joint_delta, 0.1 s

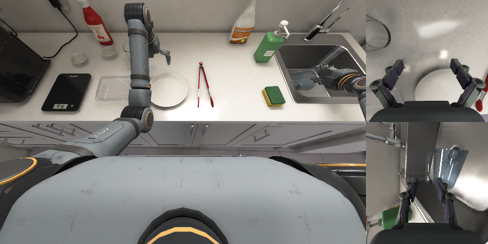R joints 3 68 64 97 -30 -138, 578 -677 30, 83 -12 -54, -55 -17 -81, 44. L joints 41 -11 84 -7 -112 2, 620 129 50, 23 -6 -97, -2 -100 6, 106. Torso joints 700. Camera 113 -3 499, 39 0 -92, 0 -100 0

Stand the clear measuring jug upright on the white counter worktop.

R495505505503503505500 L502500501500497500500 T489
